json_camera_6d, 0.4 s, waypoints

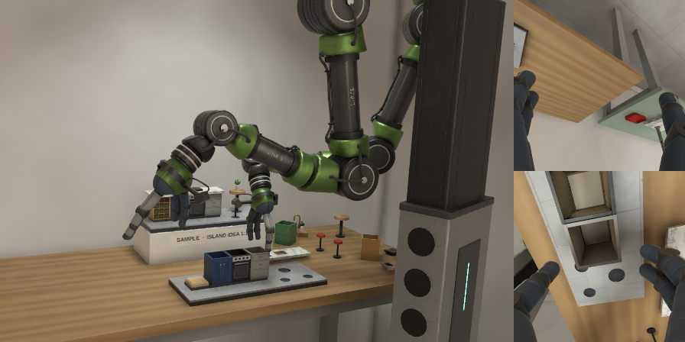R 12 196 1573, -2 98 19, -37 -18 91, 86, tips 0 -52 146, 12 51 147, -12 51 147. L -207 111 1140, -38 85 37, -54 12 -83, 126, tips 0 75 145, 12 -74 147, -12 -74 147. Base. Camera 580, 4 -99 -17
{"right": {"position": [0.012, 0.196, 1.573], "rotation": [-0.927, 0.049, -0.372, -0.375, -0.181, 0.909], "gripper": 0.086, "thumb": [0.000, -0.052, 0.146], "index": [0.012, 0.051, 0.147], "middle": [-0.012, 0.051, 0.147]}, "left": {"position": [-0.207, 0.111, 1.140], "rotation": [0.751, 0.517, -0.412, -0.539, 0.118, -0.834], "gripper": 0.126, "thumb": [0.000, 0.075, 0.145], "index": [0.012, -0.074, 0.147], "middle": [-0.012, -0.074, 0.147]}, "base": [0.000, 0.000, 0.000]}

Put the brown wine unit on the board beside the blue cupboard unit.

{"right": {"position": [0.097, 0.187, 1.634], "rotation": [-0.994, 0.017, 0.111, 0.107, -0.169, 0.980], "gripper": 0.087, "thumb": [0.000, -0.053, 0.145], "index": [0.012, 0.051, 0.147], "middle": [-0.012, 0.051, 0.147]}, "left": {"position": [-0.207, 0.111, 1.140], "rotation": [0.751, 0.516, -0.412, -0.539, 0.118, -0.834], "gripper": 0.126, "thumb": [0.000, 0.075, 0.145], "index": [0.012, -0.074, 0.147], "middle": [-0.012, -0.074, 0.147]}, "base": [0.000, 0.000, 0.000]}
